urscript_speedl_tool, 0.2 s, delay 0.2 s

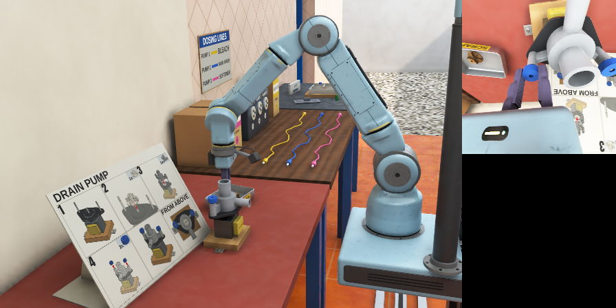R -40 490 1267, -1 100 0, -20 0 -98, 23. Base. Camera 643, -2 30 95, 100 5 0

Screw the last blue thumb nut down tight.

speedl(in_tool([-0.027, -0.008, 0.000, 0.00, 0.00, 2.21]), a=5)
rq_move(255)
set_base([0.000, 0.000, 0.00])
